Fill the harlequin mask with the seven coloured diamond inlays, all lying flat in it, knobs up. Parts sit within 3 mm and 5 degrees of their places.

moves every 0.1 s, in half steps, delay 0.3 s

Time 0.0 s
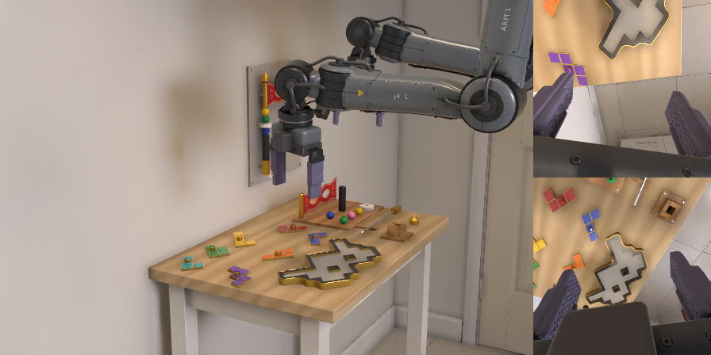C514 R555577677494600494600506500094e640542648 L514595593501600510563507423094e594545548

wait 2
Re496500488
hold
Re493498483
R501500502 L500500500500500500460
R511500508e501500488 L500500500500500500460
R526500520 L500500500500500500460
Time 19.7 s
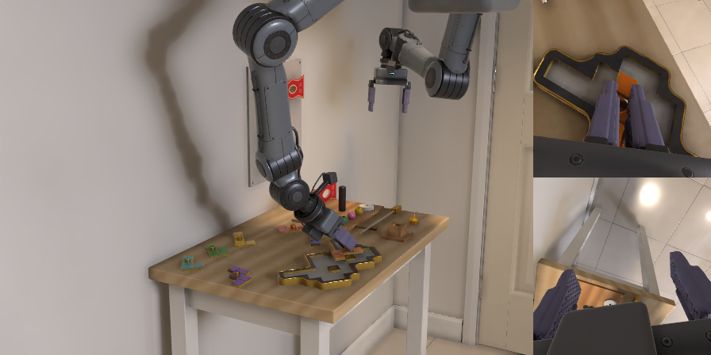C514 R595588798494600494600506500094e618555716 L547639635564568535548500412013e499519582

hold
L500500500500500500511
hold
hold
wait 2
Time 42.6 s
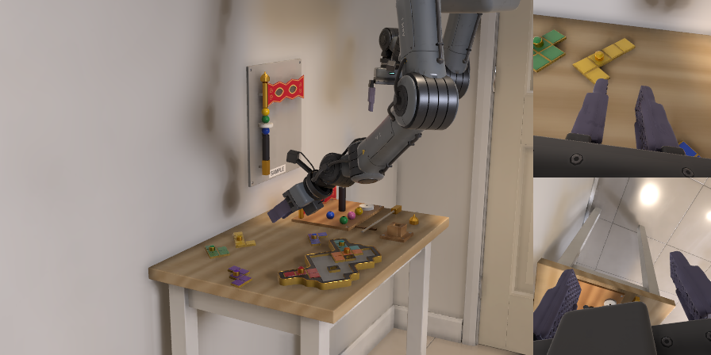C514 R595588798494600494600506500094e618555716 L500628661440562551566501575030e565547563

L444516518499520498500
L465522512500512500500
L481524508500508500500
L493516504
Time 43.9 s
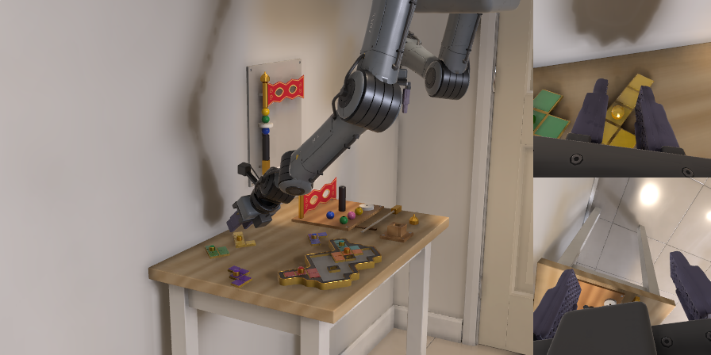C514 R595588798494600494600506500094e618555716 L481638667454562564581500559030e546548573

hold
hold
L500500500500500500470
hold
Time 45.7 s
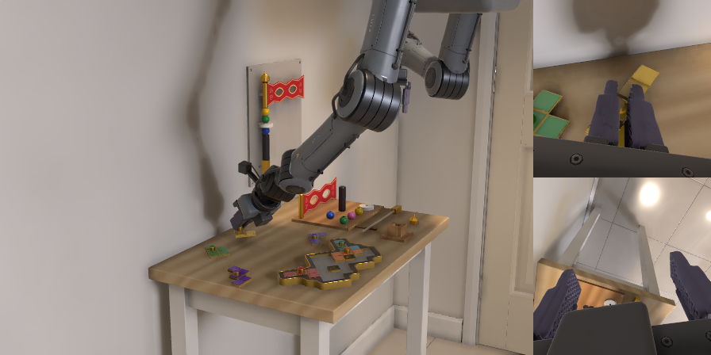C514 R595588798494600494600506500094e618555716 L482635667454562563581500559012e546547570

L508488489
L518478474
L535480450e525480446
L549484431
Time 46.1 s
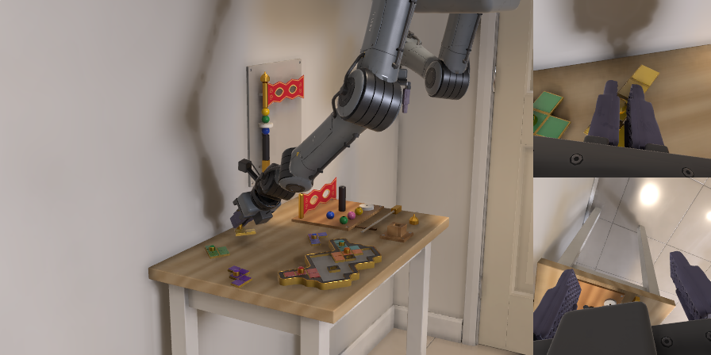C514 R595588798494600494600506500094e618555716 L482634667454562564581500559012e546547568

L558488422
L556492423
L554496423500498500500
L554500423
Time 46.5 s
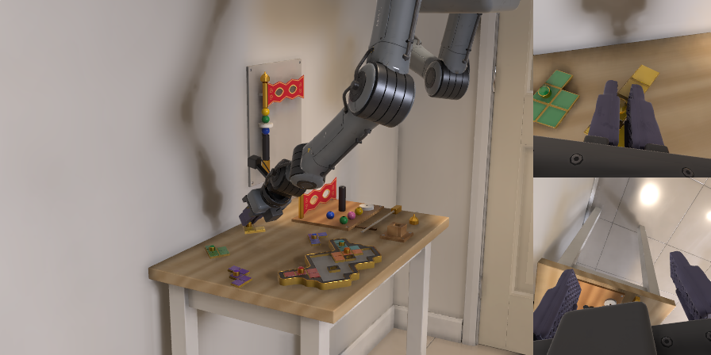C514 R595588798494600494600506500094e618555716 L491630655454562563581500559012e552540554

L556500423
L554500423e532462458
L554502423e532464463
L557504424501498502500e525464466
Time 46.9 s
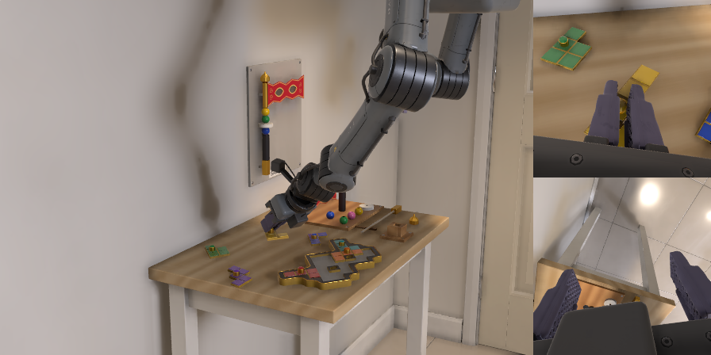C514 R595588798494600494600506500094e618555716 L503629638453562563580500559012e558532542

L557504424e522466470
L555508425e524468473
L549510431e522476482
L541512442e520482487
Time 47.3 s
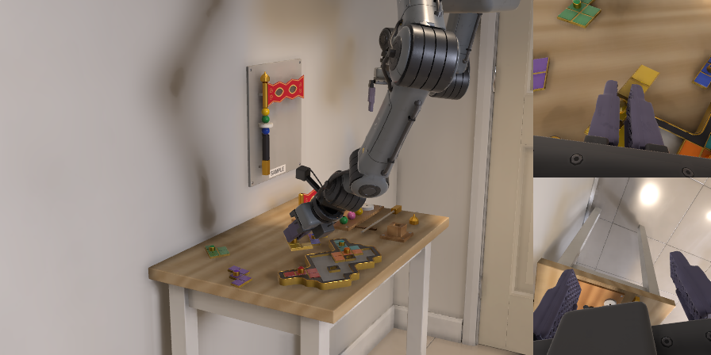C514 R595588798494600494600506500094e618554716 L516629621453562563580500560012e564523535

L529516460
L517516477
L509522491
L503526496
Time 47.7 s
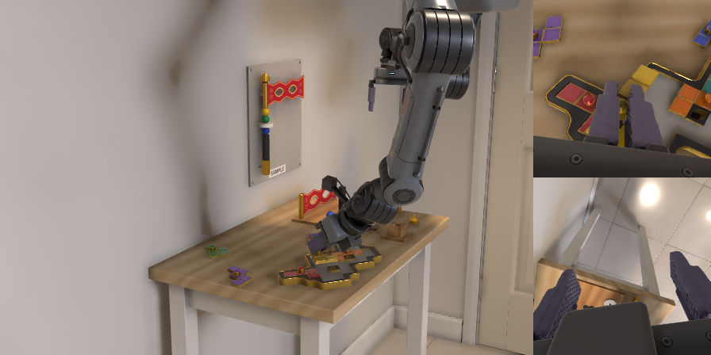C514 R595588798494600494600506500094e618555716 L526632607452562563580501560012e568520532

L500520500
L500512500
hold
hold
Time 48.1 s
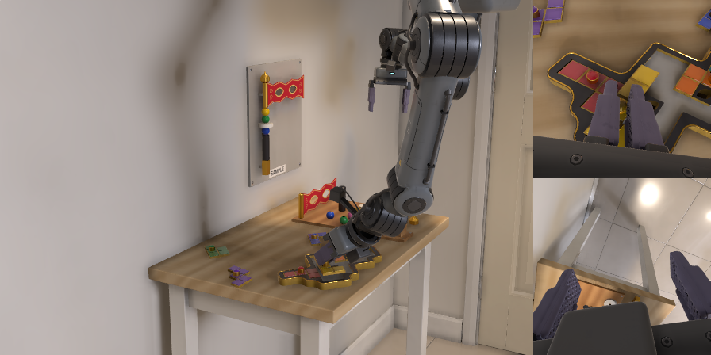C514 R595588798494600494600506500094e618555716 L528636605452561563580501560012e570523534

L498500501
hold
hold
L502502499
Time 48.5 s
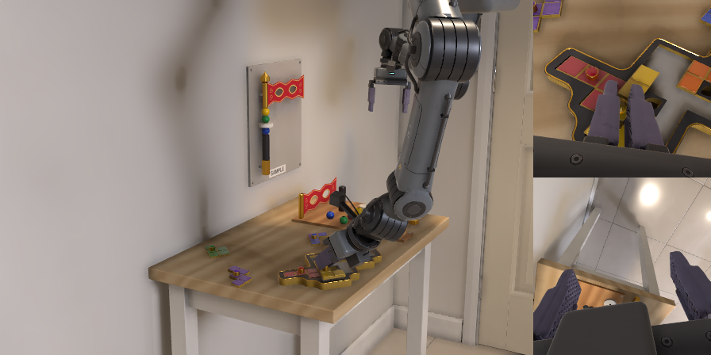C514 R595588798494600494600506500094e618555716 L528637605452562563580501560012e570523534

L501504497500498500500
L501504497
L500506500
L500508500
L500508500
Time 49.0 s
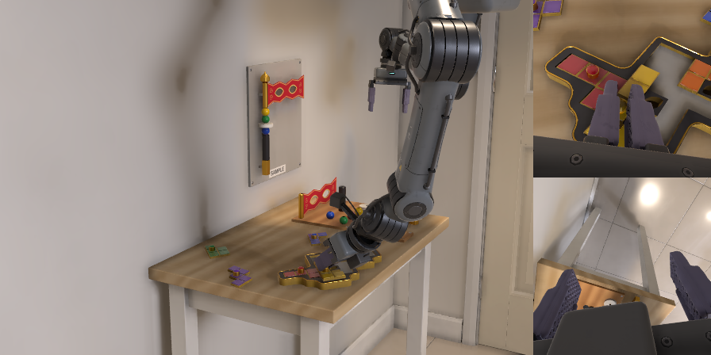C514 R595588798494600494600506500094e618555716 L528638604452562562579500561012e570524535

L500506500
hold
hold
L500502500499500498512
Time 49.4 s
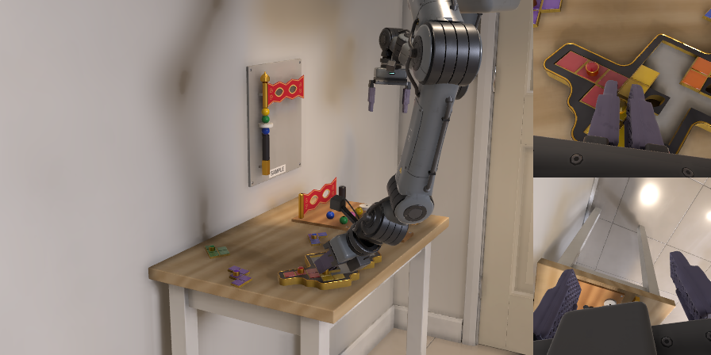C514 R595588798494600494600506500094e618555716 L528639604452561563580501561012e570525536

hold
hold
hold
hold
hold
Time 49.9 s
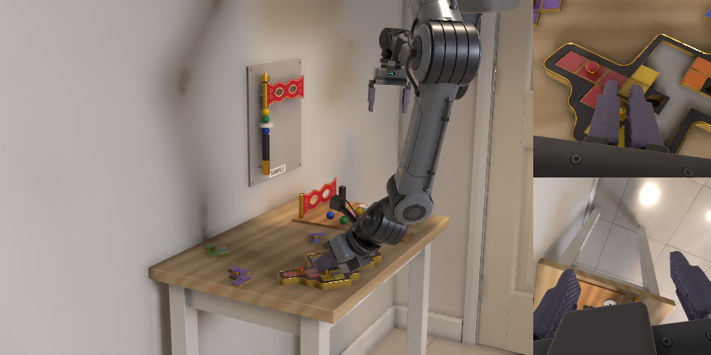C514 R595588798494600494600506500094e618555716 L528639604452562563580500561012e570524535

hold
L500488500
L501474502500502500506
L500468504500506500500
L499464514500510500500
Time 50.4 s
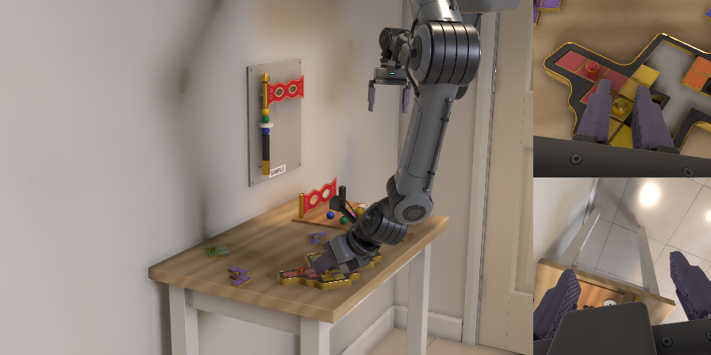C514 R595588798494600494600506500094e618555716 L528639604452562562580500561024e570524535

L500466530500522500500
L501472540500532500500
L499480546498536501500
L502488546497536499500
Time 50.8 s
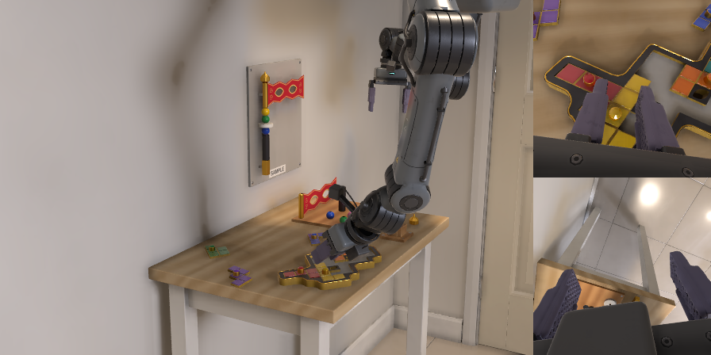C514 R595588798494600494600506500094e618555716 L528632607457562565583500555030e564518531

L504494546499536498500
L503498544499536498500
L503500544499536498500
L501500545497536499500
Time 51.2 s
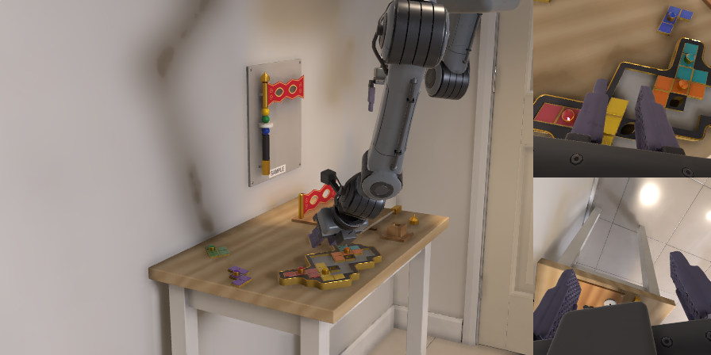C514 R595588798494600494600506500094e618555716 L529628617475563574595501531030e552516531

L501500545498536501500
L503500544498536501500
L503500544497536499500
L501500545499536498500
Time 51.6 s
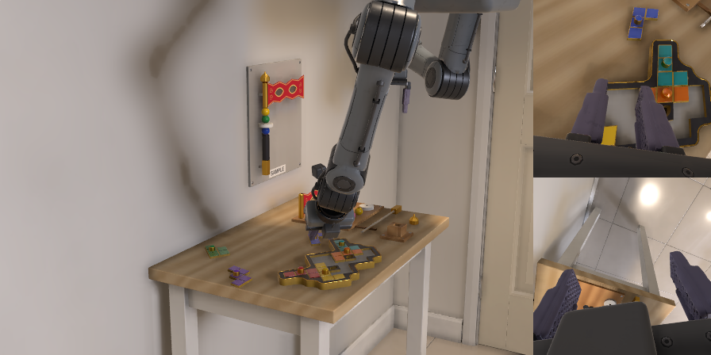C514 R595588798494600494600506500094e618555716 L529628627496564577600501504030e543519535

L501500545499536498500
L503500544497534499500
L503500544498536501500e451516549
L503500544498536501500e433506558
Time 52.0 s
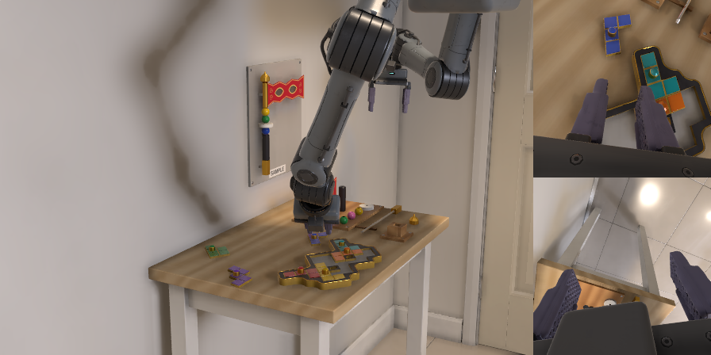C514 R595588798494600494600506500094e618555716 L529628636517565574597501477030e534523543

L500498543498536501500e426498565
L500498543498536501500e427496571
L502500542498536501500e429494579
L500500543498536501500e432490586
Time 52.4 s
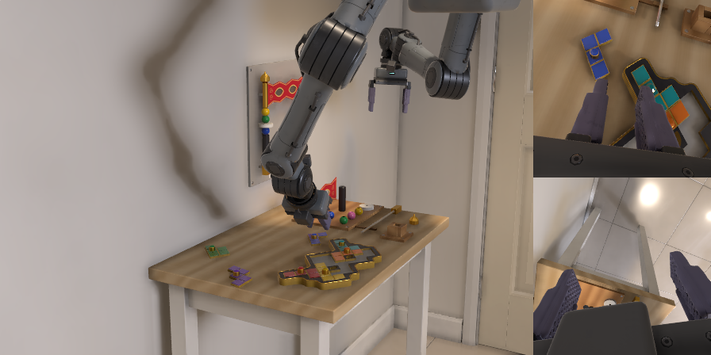C514 R595588798494600494600506500094e618554716 L530628646536566566588501452030e521525555

L500500543498534501500e438486592
L502502542498534501500e443484598
L502506542498536501500e453486607
L501510540498536501500e464486612
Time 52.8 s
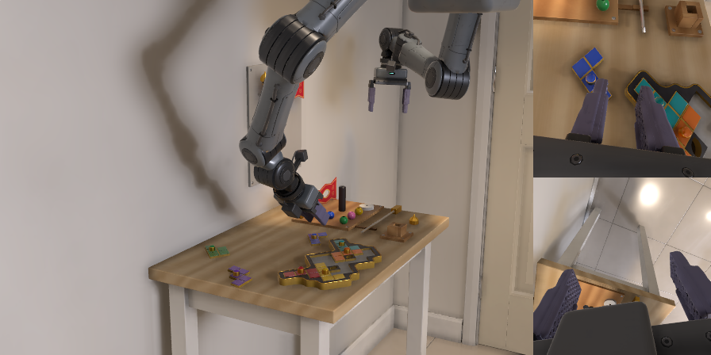C514 R595588798494600494600506500094e618554716 L530628656552567553571501430030e506523573

L500514534498530501500e478490603
L500520525498524501500e491496586
L501524515498516501500e503502564
L501522511501508502500e505506543
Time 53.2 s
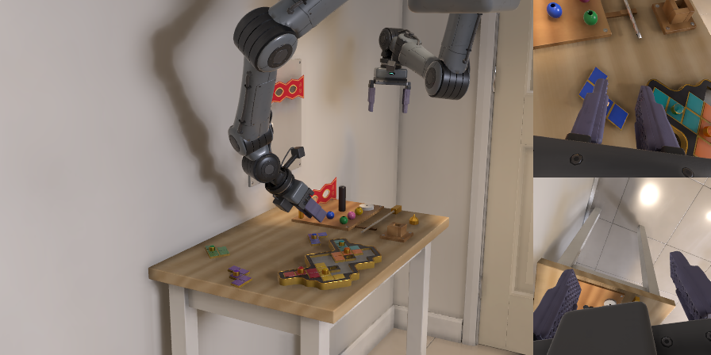C514 R595588798494600494600506500094e618555716 L530630664564568537550500414030e498520597

L501514506501504502500e505506522
hold
L500500500
hold
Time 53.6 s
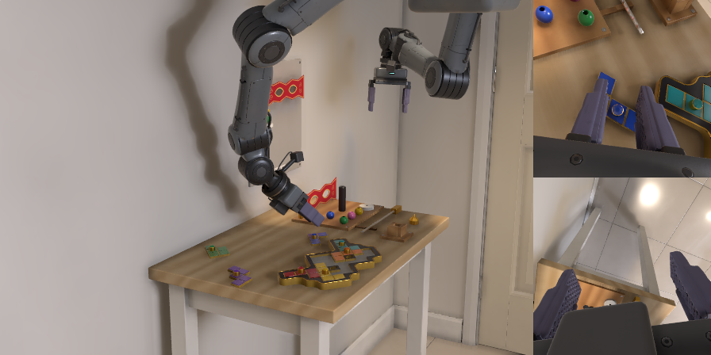C514 R595588798494600494600506500094e618554716 L530635668567568530541500409030e498521607

L500502500
L502512499
L504522498
L504528498
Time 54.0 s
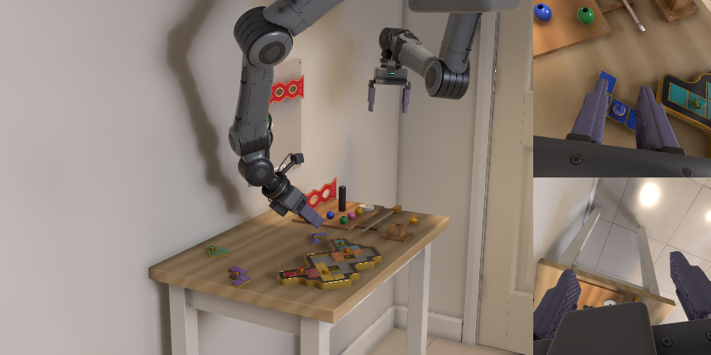C514 R595588798494600494600506500094e618554716 L530635668567568530540501409030e499521607

L501528497
L500520500
L498512501
Le499498507
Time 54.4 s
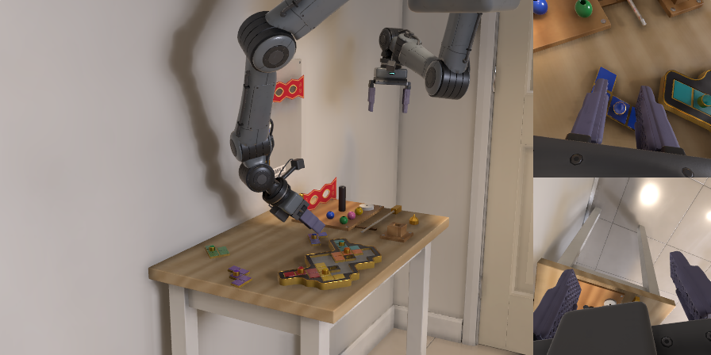C514 R595588798494600494600506500094e618554716 L531640668567568530540501409030e502525610

hold
hold
L499500498500500500470
hold
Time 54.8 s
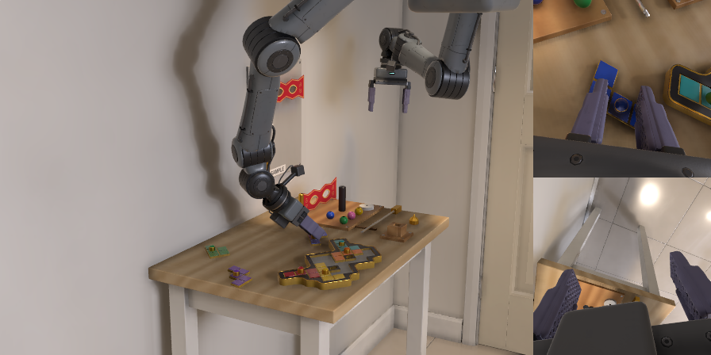C514 R595588798494600494600506500094e618554716 L531642668567568530540501409030e502525611

hold
hold
hold
hold
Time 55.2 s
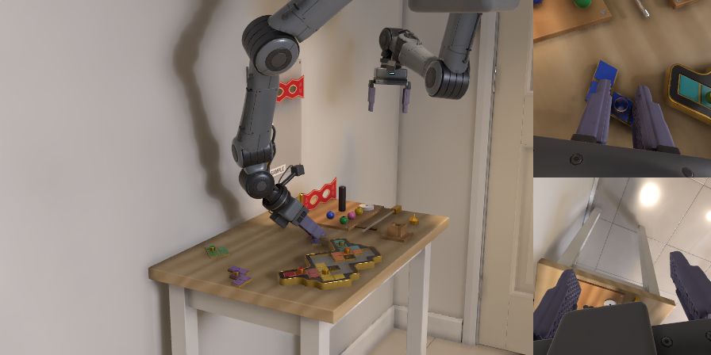C514 R595588798494600494600506500094e618554716 L530642667567568530540501409013e502525611

hold
L500492500
L500482500
L500472500
L500468500
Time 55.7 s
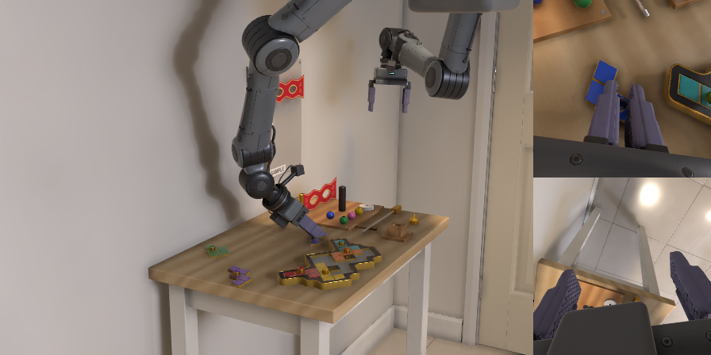C514 R595588798494600494600506500094e618554716 L531641667567568530540501409013e502525611

L500474500
L501484502
L501492502499500498500
L500498500
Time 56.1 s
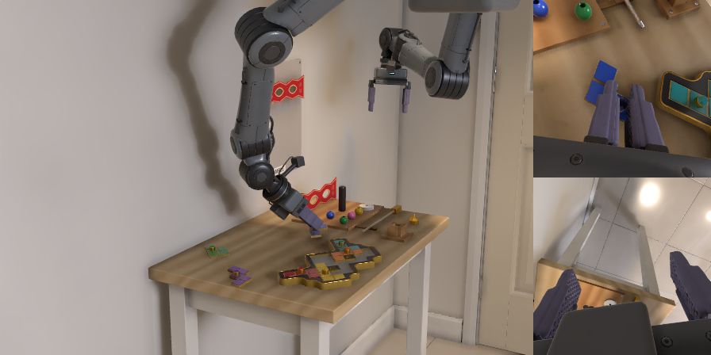C514 R595588798494600494600506500094e618554716 L530635667566569530540501409013e498520607

hold
hold
hold
hold
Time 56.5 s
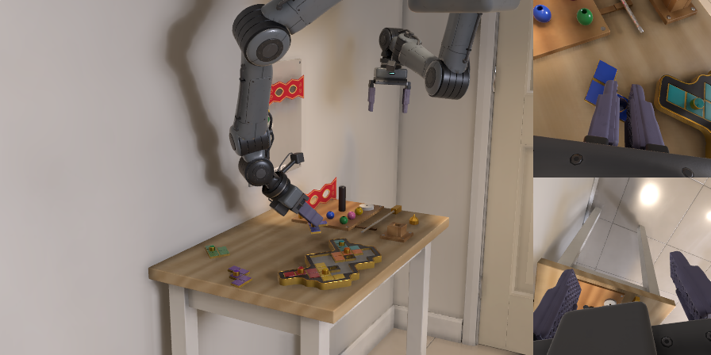C514 R595588798494600494600506500094e618554716 L531634667567568530541500409013e498520607

L501490497500494500500
L503480494500488500500
L501478486500478500500
L502482483502468499500
L503488480502462499500
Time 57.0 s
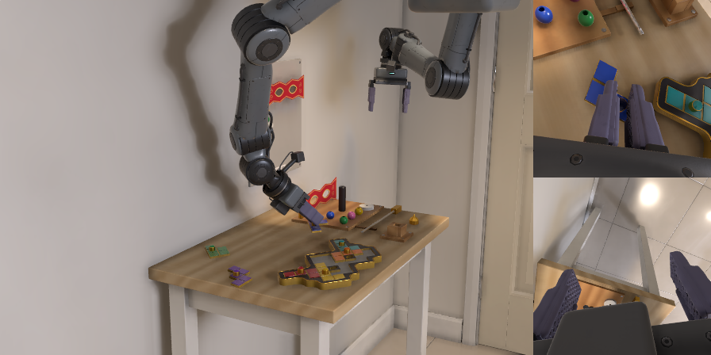C514 R595588798494600494600506500094e618554716 L531632667565568532545500410013e497519603

L503492480500462500500
L501496481500462500500
L501498481500462500500
L503500480502462499500
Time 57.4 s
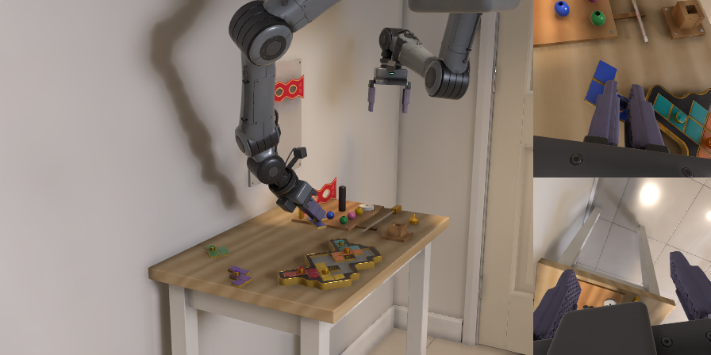C514 R595588798494600494600506500094e618554716 L531629663555568549566500425013e498518585

L503500480503464501500
L503500480500464500500
L503500480500462500500
L503500480500462500500
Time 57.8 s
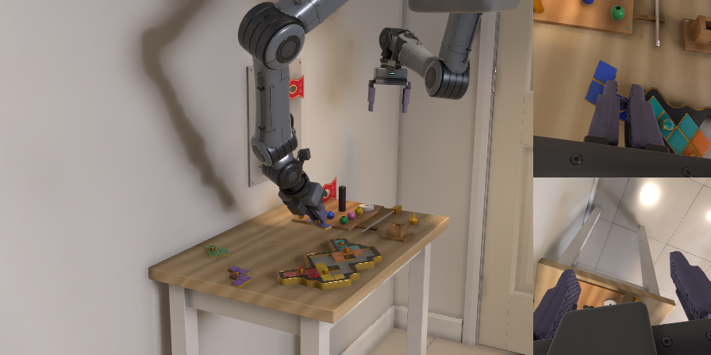C514 R595588798494600494600506500094e618554716 L532629658539568562585500447013e504519571

L502500478500462500500
L500500479501462502500
L503500480501464502500
L503500480502464499500
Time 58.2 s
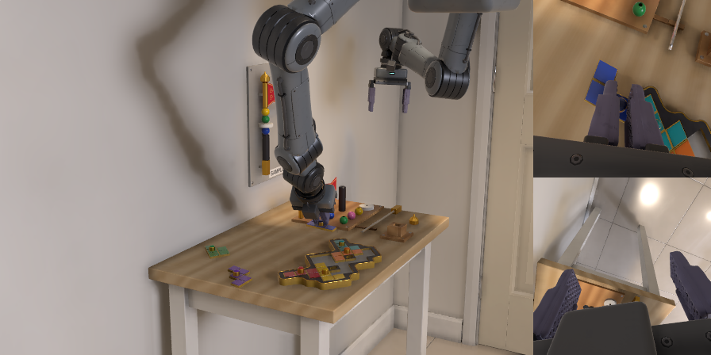C514 R595588798494600494600506500094e618554716 L532629654519568570597500474013e510520562

L500500479502462499500
L502500478500462500500
L504500478500464500500
L502500478501464502500
